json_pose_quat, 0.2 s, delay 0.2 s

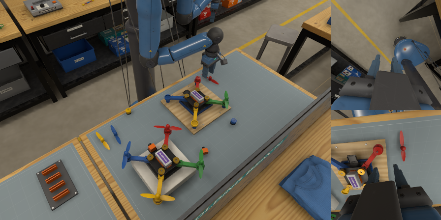R 314 -84 919, 1 -1 -100, 42 91 0, 43. L 191 480 910, 0 0 -100, 18 -98 0, 33. Base. Camera 437 -993 1720, -23 58 -78, 93 38 0
{"right": {"position": [0.314, -0.084, 0.919], "rotation": [0.005, 0.213, 0.977, -0.002], "gripper": 0.043}, "left": {"position": [0.191, 0.480, 0.910], "rotation": [0.000, 0.996, 0.090, -0.001], "gripper": 0.033}, "base": [0.000, 0.000, 0.000]}

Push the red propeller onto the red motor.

{"right": {"position": [0.320, -0.014, 0.883], "rotation": [0.001, 0.188, 0.982, -0.002]}}
